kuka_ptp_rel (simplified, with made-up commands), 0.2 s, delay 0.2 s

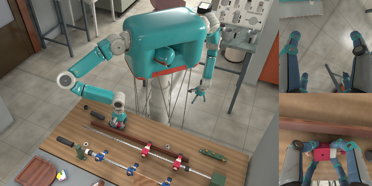R joints 14 73 -65 133 -139 73 62, 188 -346 840, -4 -6 -100, -99 -11 4, 37, tips 0 -28 122, 24 0 122, 0 23 122, -27 0 122. L joints -27 35 -44 77 -154 50 -116, -69 358 588, -33 -1 -94, -74 -61 27, 126, tips 0 73 123, 73 0 123, 0 -73 123, -73 0 123. Torso joints 568. Base. Camera 1123 -531 2032, -67 23 -70, 34 94 -1

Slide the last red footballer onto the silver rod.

R: PTP_REL {A1 -0.51, A2 4.38, A3 2.72, A4 3.68, A5 3.46, A6 -0.25, A7 2.98}
R: GRIP(22.7)
